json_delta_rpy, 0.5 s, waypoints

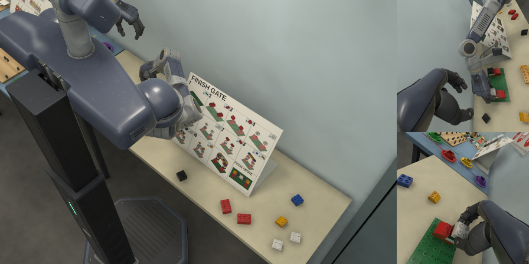R 408 247 80, -5 2 -100, -2 100 2, 25, tips 14 26 124, 23 66 125, 5 67 124, -10 43 56, -22 42 51. L 405 319 311, 0 0 -100, -50 87 0, 42, tips 15 -18 125, 24 -75 125, 6 -75 125, -10 -41 66, -21 -39 59. Base. Camera -324 -727 1328, 44 41 -80, 68 -74 -1

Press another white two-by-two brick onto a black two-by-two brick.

{"right": {"position": {"x": 0.7, "y": -0.6, "z": -1.5}, "rotation": {"roll": -0.4, "pitch": 0.1, "yaw": 0.0}, "grip": 0.30, "thumb": {"thumb_x": 0.2, "thumb_y": -2.7, "thumb_z": -0.1}, "index": {"index_x": 0.4, "index_y": 2.2, "index_z": -0.2}, "middle": {"middle_x": 0.3, "middle_y": 2.3, "middle_z": -0.2}, "ring": {"ring_x": -0.2, "ring_y": 0.3, "ring_z": -0.3}, "little": {"little_x": 0.7, "little_y": -0.9, "little_z": -0.3}}, "left": {"position": {"x": 1.4, "y": 0.8, "z": -0.6}, "grip": 0.44, "thumb": {"thumb_x": -0.1, "thumb_y": -0.1, "thumb_z": 0.0}, "index": {"index_x": 0.0, "index_y": -0.3, "index_z": 0.0}, "middle": {"middle_x": 0.0, "middle_y": -0.7, "middle_z": 0.0}, "ring": {"ring_x": 0.0, "ring_y": 0.3, "ring_z": -0.7}, "little": {"little_x": 0.8, "little_y": -0.1, "little_z": -0.1}}, "base": {"forward": 0.1, "left": 0.0, "turn_left": 0.0}}
